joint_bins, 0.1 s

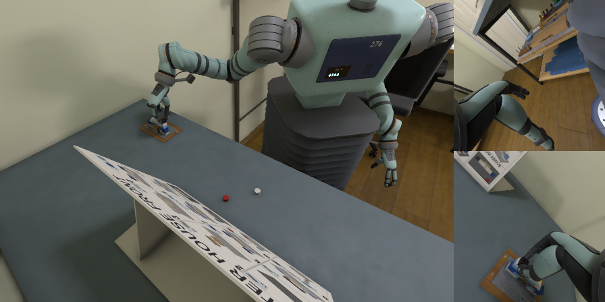R joints -41 11 82 132 96 -99 29, 48 -575 865, 0 0 -100, 68 -73 0, 5, tips 13 27 104, 14 50 105, 6 38 53. L joints -42 14 -13 120 5 -33 20, 174 251 570, -1 0 -100, -100 0 1, 81, tips 13 10 103, 18 -89 104, 3 -90 105. Torso joints 176. Base. Camera 692 -418 1286, -73 6 -68, 12 99 -4

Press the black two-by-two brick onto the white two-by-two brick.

128 129 128 127 128 128 128 0 128 128 128 128 128 128 128 128 128 128 128 128 128 128 128 128 255 128 128 128 128 128 128 128 128 128 128 128 128 128
